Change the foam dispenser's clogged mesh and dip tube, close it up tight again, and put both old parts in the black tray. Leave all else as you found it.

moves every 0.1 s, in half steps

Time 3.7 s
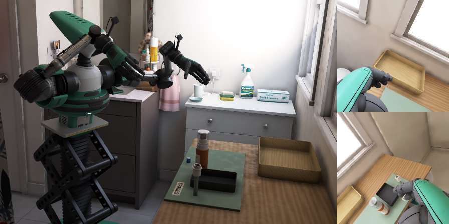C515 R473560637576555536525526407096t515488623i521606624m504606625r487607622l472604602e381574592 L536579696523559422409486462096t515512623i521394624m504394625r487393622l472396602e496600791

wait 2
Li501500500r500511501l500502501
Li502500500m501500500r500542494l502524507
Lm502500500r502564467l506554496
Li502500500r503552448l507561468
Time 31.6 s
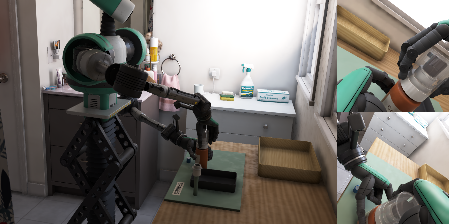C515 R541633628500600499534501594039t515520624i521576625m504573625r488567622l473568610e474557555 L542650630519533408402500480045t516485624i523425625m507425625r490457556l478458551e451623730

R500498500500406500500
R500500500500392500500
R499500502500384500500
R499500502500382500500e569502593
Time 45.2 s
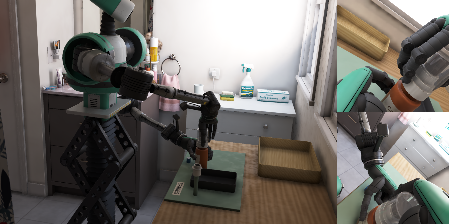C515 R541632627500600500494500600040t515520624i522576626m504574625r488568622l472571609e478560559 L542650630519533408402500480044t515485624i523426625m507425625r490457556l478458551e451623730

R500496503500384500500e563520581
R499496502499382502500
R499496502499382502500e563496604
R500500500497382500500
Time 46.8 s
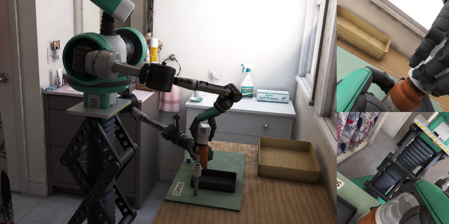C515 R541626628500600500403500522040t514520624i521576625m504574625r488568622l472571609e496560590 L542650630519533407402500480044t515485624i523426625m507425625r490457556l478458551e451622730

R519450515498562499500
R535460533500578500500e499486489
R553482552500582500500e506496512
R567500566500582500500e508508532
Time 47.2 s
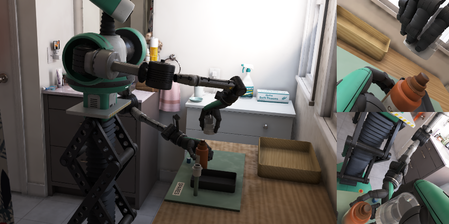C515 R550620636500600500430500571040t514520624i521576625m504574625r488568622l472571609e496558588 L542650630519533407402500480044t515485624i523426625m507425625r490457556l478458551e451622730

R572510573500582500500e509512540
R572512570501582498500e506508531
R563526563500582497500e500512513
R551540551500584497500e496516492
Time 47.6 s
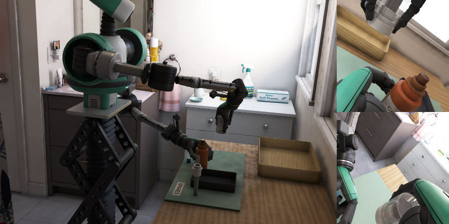C515 R564624650499600499484500599040t514520624i521576625m504574625r488568622l472571609e498561595 L542650630519533407402500480044t515485624i523426625m507425625r490457556l478458551e451623730

R535562533500584497500e488518467
R516586515500584497500e484520452
R505598504501582496500e486514456
R500598500501578496500e493500477
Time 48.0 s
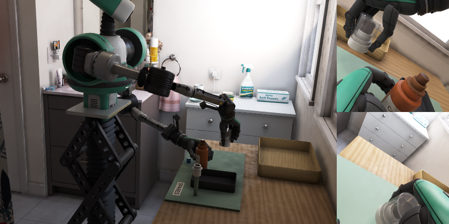C515 R568642653499600499545501589040t514520624i521576625m504574625r488568622l472571609e495564588 L542650630519533407402500480044t515485624i523426625m507425625r490457556l478458551e451623730

R497584500502564497500t505533489e501492498
R499568502501546498500e503498512
R499552502498524499500e500514516
R499542502498508499500e497526513
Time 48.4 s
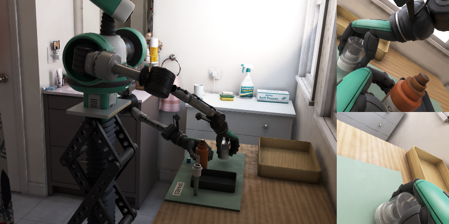C515 R568656654499600500568500573040t516520624i521576625m504574625r488568622l472571609e496565590 L542650630519533407402500480044t515485624i523426625m507425625r490457556l478458551e451623730

R500538497e497528510
R498534499e497526510
R500518500e498516506
R502504501t502533489e499504502
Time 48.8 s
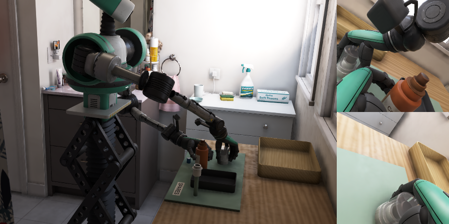C515 R568661654500600500568500573040t516520624i521576625m504574625r488568622l472571609e495570592 L542650630519533407402500480044t515485624i523426625m507425625r490457556l478458551e451623730

Re499502502
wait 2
Rt501526493i499483496m501491497
Rt500509498i500494499m500497499
Rt500499500i500501500m500501500r500501500l500501500
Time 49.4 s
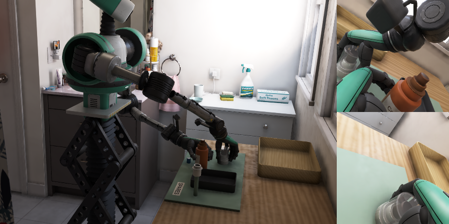C515 R568661654500600500568500573041t516519624i521576625m504574625r488568622l472571609e495570592 L542650630519533407402500480044t515485624i523426625m507425625r490457556l478458551e451622730

Rt500499500i500501500m500501500r500502500l500502500
Rt500499500i500502500m500502500r500503500l500503500
R500498500t500499500i500502500m500502500r500503500l500503500
R501482498t500494500i500506500m500506500r500507500l500507500
R501462498t500489500i500510500m500510500r500515500l500514500
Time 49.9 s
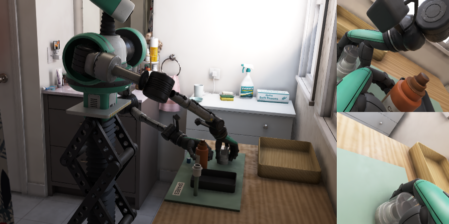C515 R568660654500600500568500573048t516516624i521580625m504578625r488573622l472575609e495569591 L542650630519533407402500480044t515485624i523426625m507425625r490457556l478458551e451622730

R500440500t500488500i500511500m500511500r500516500l501513500
R500424500t500493500i500506500
R501418498i500501500
R500424500l500502499
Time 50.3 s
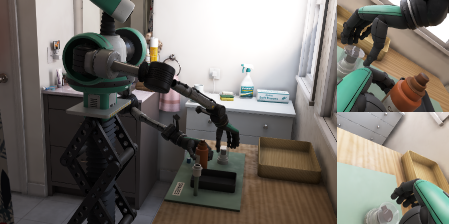C515 R568645654500600500568500573069t516505624i521589625m504588625r488588622l473589609e496558586 L542650630519533407402500480044t515485624i523426625m507425625r490457556l478458551e451622730

R500440500
R500458500
R500478500
hold
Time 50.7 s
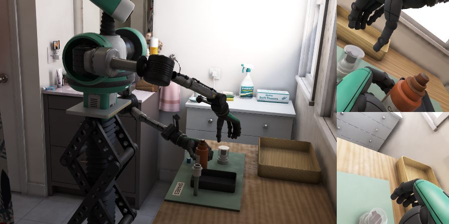C515 R568635654500600500568500573068t516505624i521589625m504588625r488589622l473590608e495553584 L542650630519533407402500480044t515485624i523426625m507425625r490457556l478458551e451622730

hold
hold
Ri500501500m500499500
Rt500496501i499505501m500489498r500493499l500499501
Rt500490500i497511500m501467481r500472490l501485502
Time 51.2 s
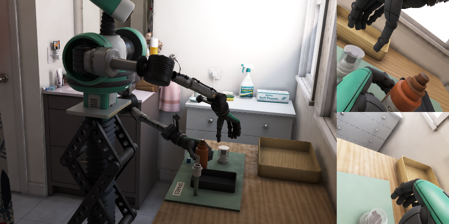C515 R568635654500600500568500573069t515503625i520592626m504582624r488584621l473590609e495553584 L542650630519533407402500480044t515485624i523426625m507425625r490457556l478458551e451622730

Rt499486499i495514498m502460463r501454466l506456491
Rt500487498i496511497m502471457r502461452l507449466
Ri497506498m502487472r502480460l504468453
Rr501496480l500491463
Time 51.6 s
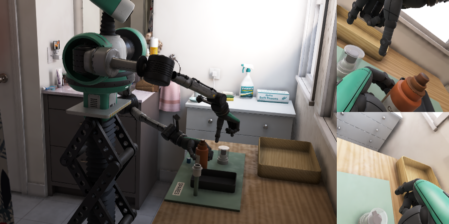C515 R568635654500600500568500573072t515488623i515605623m506544580r490539573l479537571e495553584 L542650630519533407402500480044t515485624i523426625m507425625r490457556l478458551e451622730

Rt500499500m500498493l499503483
Rr500501495l501501494
Rl501500497
R500496500t500503501i500491502
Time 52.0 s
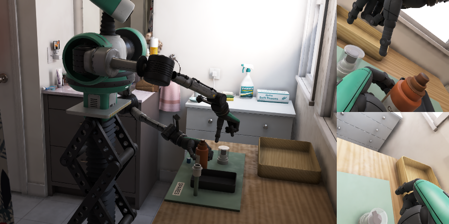C515 R568635654500600500568500573071t515488623i515605623m506543574r490540567l479539560e495553584 L542650630519533407402500480044t515485624i523426625m507425625r490457556l478458551e451622730

R500480500498498496500t500508501i500485502
R498458499495494493500t500512501i500483501 Lt503456485i498522494
R486438489492488488500t500512500i500487500
R472430478490486484500t500512500i500488500
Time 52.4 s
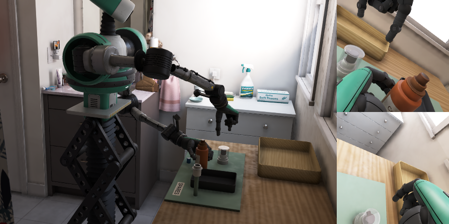C515 R566625652507600495564499577048t515501624i515586625m506543574r490540566l479539560e494547581 L542650630519533407402500480044t515485624i524426625m507425625r490457556l478458551e451622730

R453446463490486484500t500513500i500494500
R437470450488486486500t500513500i500495500e458446441
R429486444488486486500t500505500i500495500r500500499e454454443
R428492443490486487500t500514499i501483498m500500498r500500497l500500498
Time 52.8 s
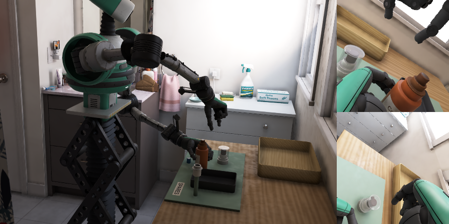C515 R553618641520597488555498583032t515513624i515578625m506543574r490540566l479539560e485535569 L542651630519533407402500480044t515485624i524426625m507425625r490457556l478458551e451622730

R428494443492488488500t500502500i500499500m500501500r500500499l500501500
R433494447490488490500t501509499i501493499m501500500l500500499
R445498457492490491500t500496500i500508501m500500502r500500501l500500501
R462500470494494495500m500500501r500500501
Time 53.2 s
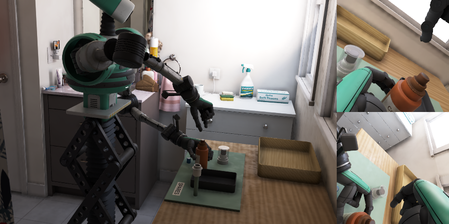C515 R540617631530594485548499588025t515519624i516574625m506543574r490540565l479539559e473533556 L542650630519533407402500480044t515485624i524426625m507425625r490457556l478458551e451623730

R481500485i499506501
hold
R502502501500500500500
hold
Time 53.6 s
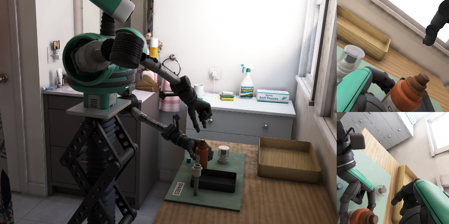C515 R539617630530594484548500588030t515515624i515578626m506544574r490540566l478539560e471534554 L542651630519533407402500480044t515485624i524426625m507425625r490457556l478458551e451623730

R500500500
R501502498t500503501i500496500
R501516498t500505501i500494500
R502530497t500505500i500494499
R505540497t500505500i500493500
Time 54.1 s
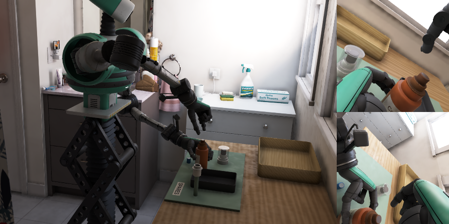C515 R539620629530594484548500588024t515519625i515573626m506544574r490540566l478539560e471536554 L542650630519533407402500480044t515485624i524426625m507425625r490457556l478458551e451623730

R508544496t500505500i500494500
R508538496t500504500e514514508
R508528496498498499500t500505500i500494500e509512505
R505514497t500505500i500494500e506506505
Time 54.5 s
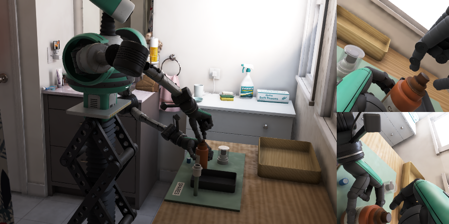C515 R541628629530594484547500588016t515524625i515567626m506544574r490540566l478539560e474540555 L542650630519533407402500480044t515485624i524426625m507425625r490457556l478458551e451623730

Rt499505500i500494500e502504501
R500500500t500505500i501494500
Rt500505500i501494500
Rt500505500i501494500
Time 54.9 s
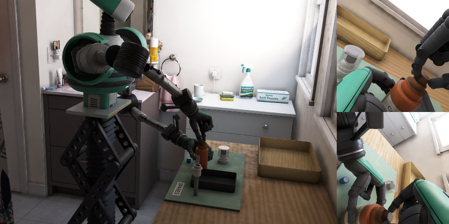C515 R541629628530594484547500588007t515530625i516560626m506544574r490540566l478539560e474541555 L542651630519533407402500480044t515485624i524426625m507425625r490457556l478458551e451622730

Rt500504499i500495499
Rt501510497i501489496m500500498r500500498l501500498
Rt502517494i503484493m500500497r500500497
Rt502518494i503483493m500500497l501500497
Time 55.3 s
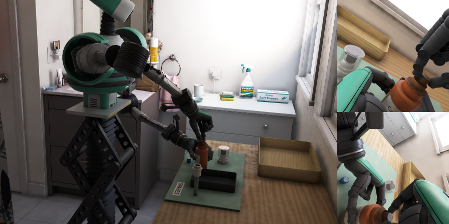C515 R541629628530594484547500588005t515531625i516558626m506544573r490540564l479539558e474541555 L542651630519533407402500480044t515485624i524426625m507425625r490457556l478458551e451622730

Rt502519494i503482493m500500497r500500497
R500496500m500500497r500500497l501500497
R501476498m500500497e491494493
R502458491500504500500m500500497r500500497l500500498e482490488 Le498502499
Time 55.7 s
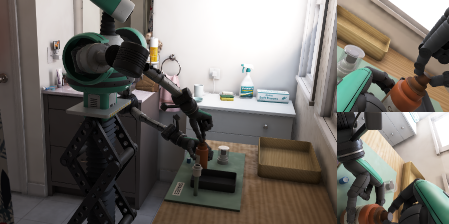C515 R541627628530594484547500588005t515531624i516558626m506544569r490540561l479539555e473540555 L542651630519533407402500480044t515485624i524426625m507425625r490457556l478458551e451622730

R509470463500524500500m500500497l500500498e473504479
R514498434500544503500
R517512417500552500500m500500497r500501498l500501498
R520524411500556500500
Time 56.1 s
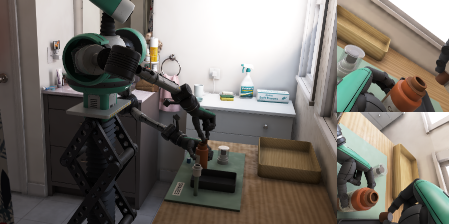C515 R543625616525594476569500572005t515531624i516558626m506544566r490540559l479540553e467544549 L542651630519533407402500480044t515485624i524426625m507425625r490457556l478458551e451623730

R520536411500560500500
R519546418498558499500m500501498r500501499l500501499
R514562437498540499500e508536506
R510580459498522499500e513536510
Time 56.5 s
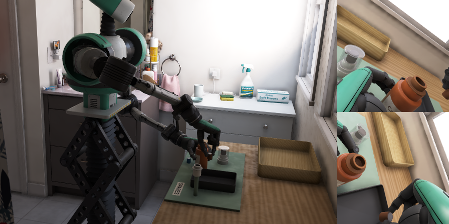C515 R546635598514594469591500540005t515531624i516558626m506545564r490541557l478541552e465552548 L542651630519533407402500480044t515485624i524426625m507425625r490457556l478458551e451623730

R505588481m500500499r499501499l500501499e517542514
R499588494500502500500
R499570502
R500546503
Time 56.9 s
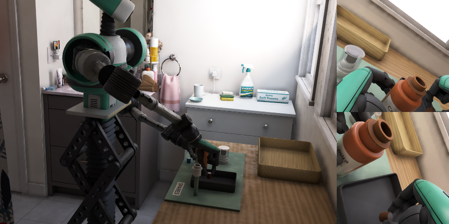C515 R547652595512594468593500536005t515531624i516558626m506545563r490542556l478542551e468561551 L542651630519533407402500480044t515485624i524426625m507425625r490457556l478458551e451623730

R499536502
R498530499
R500518500
hold
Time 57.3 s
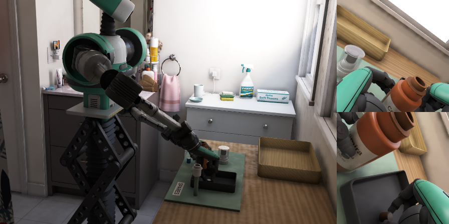C515 R547659596513594468593500537005t515531624i516558626m506545563r490542556l478542551e469565552 L542651630519533407402500480044t515485624i524426625m507425625r490457556l478458551e451623730

hold
hold
Rt501509497i502491497
R500500500500498500500t501500500i500499500
Rt500499500i500501500
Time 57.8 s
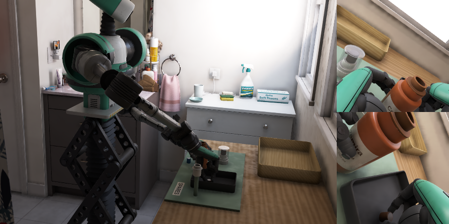C515 R547658596513594468593500537006t515530624i516559626m506545563r490542556l478542551e469565552 L542651630519533407402500480044t515485624i524426625m507425625r490457556l478458551e451623730

Rt500499500i499502500
Rt500498500i500502500
R500498500t500498500i500503500
R500480500500498500500t500492500i500509500m500498503r500499504l500499503
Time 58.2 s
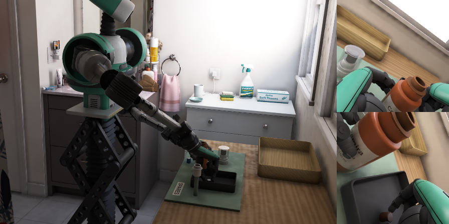C515 R547658596513594468593500538010t515528625i516561626m506545563r490542556l478542551e468565552 L542651630519533407402500480044t515485624i524426625m507425625r490457556l478458551e451623730

R501456498500494500500t500488500i499514500m500498505e495468491
R501430498500484503500t500484500i499517500m500499508r501497504l501498506e488446483
R498412499502474504500i500514500r500499505l500499503e479432478
R498406503503468502500t500494500m500501506l500500503 Lt504455485m498520494
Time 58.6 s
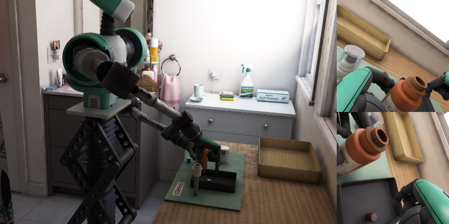C515 R547645596515594470588501548033t515513625i515579626m506543570r490539561l478540556e465554548 L542651630519533407402500480044t515485624i524426625m507425625r490457556l478458551e451623730

R498402512503468502500m500500504r500501503l500500502e469442481
R493416535503466502500r500500502
R487432558503462502500r500500502e494466501
R482452578502464504500l501500501e511480509
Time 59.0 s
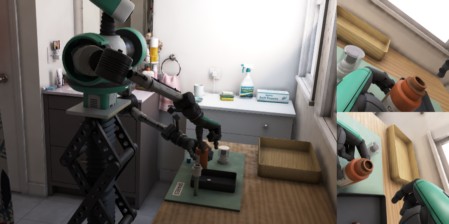C515 R545627603521595477572500569036t515511625i515583626m506543574r490540565l478540558e461544546 L542650630519533407402500480044t515485624i523426625m506425625r490457556l478458551e451623730

R480468589502468504500
R479478591503470502500
R480476586503470502500l500499501
R484482569503476502500
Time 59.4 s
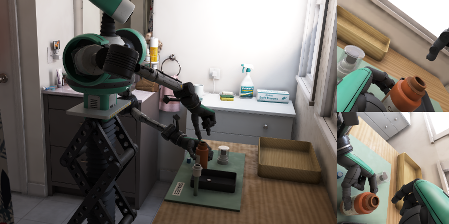C515 R541621622524596484554501584036t515511625i515583626m506543574r490540566l479540559e467541550 L542650630519533407402500480044t515485624i523426625m506425625r490457556l478458551e451623730

R489488550503484502500
R494496526502492501500
hold
hold
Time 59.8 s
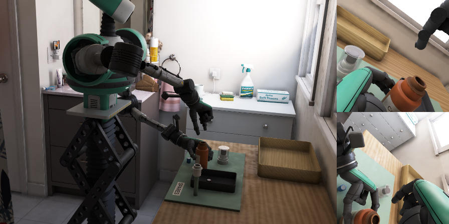C515 R539619629524596487547500588036t515511625i515583626m506543574r490540566l478539559e470540552 L542650630519533407402500480044t515485624i523426625m506425625r490457556l478458551e451623730

hold
hold
R501516498t500502500i500498500
R502532497t500504500i500496500 Lt503455485
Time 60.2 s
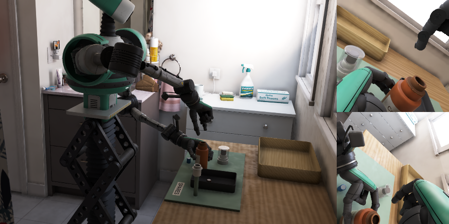C515 R539621629524596487548500588036t515512625i515582626m506543574r490540566l478539559e470541552 L542650630519533407402500480044t515485624i523426625m506425625r490457556l478458551e451623730

R504542498
R507544498t500504500i500495500e512518507
R508540496t500504500i500495500
R508530496t500504500i500494500
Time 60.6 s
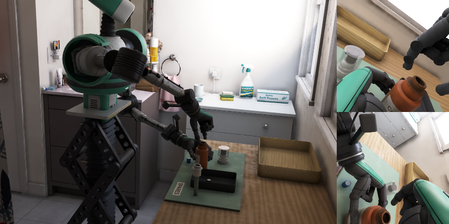C515 R541630629524596487548500588028t515516625i515577626m506543574r490540566l478539559e473545554 L542650630519533407402500480044t515485624i523426625m506425625r490457556l478458551e451624730

R504516498t500504500i500493500
R501504498t500504500i500493500
Rt500505500i500493500
Rt500505500i500493500
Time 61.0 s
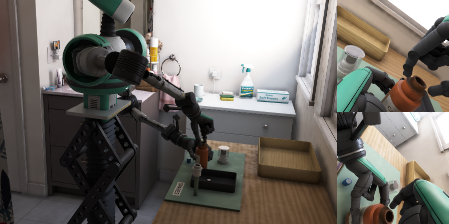C515 R541632628524596487548500588020t515521625i515568626m506543574r490540566l478539559e473546554 L542650630519533407402500480044t515485624i523426625m506425625r490457556l478458551e451623730

Rt500505500i500493500
Rt500505500i500492500
Rt500506499i500496499
Rt500503500i500498499
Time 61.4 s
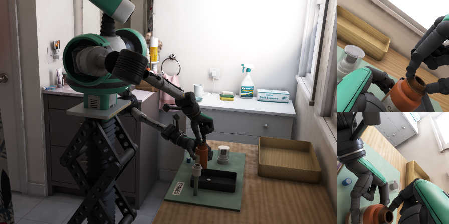C515 R541632628524596487548500588012t515526625i515563627m506543574r490540566l478539559e473546554 L542650630519533407402500480044t515485624i523426625m506425625r490457556l478458551e451623730

Rt500507498i501490497m500500499
Rt501513497i503483495m500500497r500500497l501500498
Rt501518495i503478493
Rt501518495m500500497r500500497l501501497
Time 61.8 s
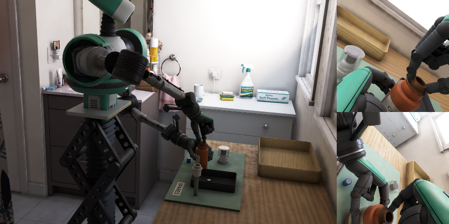C515 R541632628524596487548500588011t515527625i515561626m507543572r490540564l479539558e473546554 L542650630519533407402500480044t515485624i523426625m506425625r490457556l478458551e451623730

R500496500i503480493m500500497r500500497l501500497
R500480500m500500497r500500497l501500498 Lt502455485m500520494
R501456498m500500497r500500497l500500498
R501430498
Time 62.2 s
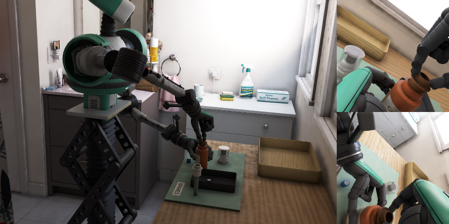C515 R541627628524596487548500588011t515527625i515561626m507544569r490540561l479539555e472544553 L542650630519533407402500480045t515485624i523426625m506425625r490457556l478458551e451623730

R500410500m500500497r500501497l500500498e481452492
R500400500e478450493
R502398497m500500497r500501498l500501498e478454495
R511418480500498497500e473474489
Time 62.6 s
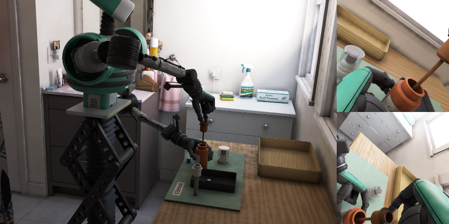C515 R541607628524596487548500588011t515527625i515561626m507544566r490540558l479540553e468534552 L542650630519533407402500480044t515485624i524426625m506425625r490457556l478458551e451623730

R522440459498494493500m500501498r500501499e471488485
R537474435496490489500
R546504416494488485500m500501498r499501499l500501499
R548522410492486484500
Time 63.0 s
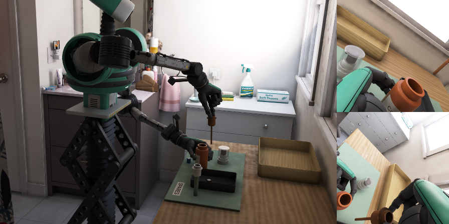C515 R548599615533593486542499591011t515527625i515561626m507545563r490541557l478541552e461535548 L542650630519533407402500480044t515485624i524426625m506425625r490457556l478458551e451623730

R546530414494484482500
R535554433492484481500r500502499
R523580455491484480500e496540492
R511596476492484481500e500542497
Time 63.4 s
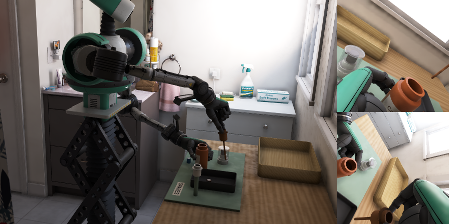C515 R557611600547587486531499595011t515527625i515561626m507545562r490543556l478541551e459545545 L542650630519533407402500480044t515485624i524426625m506425625r490457556l478458551e451623730

R502600491494486482500e503546500
R497588500496488486500e508542503
R497574500497492490500
R500554500
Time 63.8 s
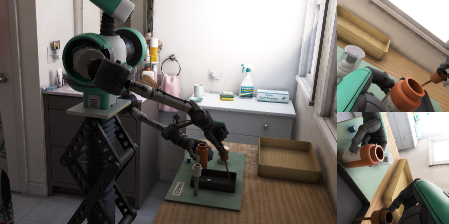C515 R557630599556582487522500598011t515527625i515561626m507545562r490543556l478541551e460554545 L542650630519533407402500480044t515485624i524426625m506425625r490457556l478458551e451623730

R497542500
R481530505499500504500
R465524508501500508500
R459524510503500512500
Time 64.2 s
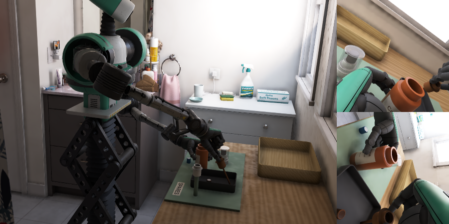C515 R553637600555583488522500598011t515527625i515561626m507545562r490543556l478541551e460557545 L542650630519533407402500480044t515485624i524426625m506425625r490457556l478458551e451623730

R459526510503500512500e491498495
R461530507503500512500e494502498
R467532507503500512500e496508499
R468536508502500514500e503510502
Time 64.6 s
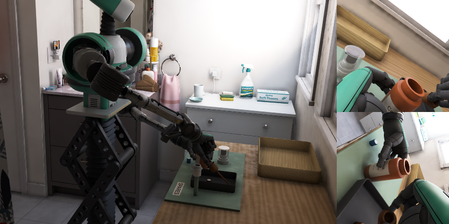C515 R545644602547588489522500598011t515527625i515561626m507545562r490543556l478541551e458557545 L542650630519533407402500480044t515485624i524426625m506425625r490457556l478458551e451622730

R471538508503500512500e503514502
R476540504503500512500e500520503
R480542502503500512500e505522507
R485542503503500512500e507524508
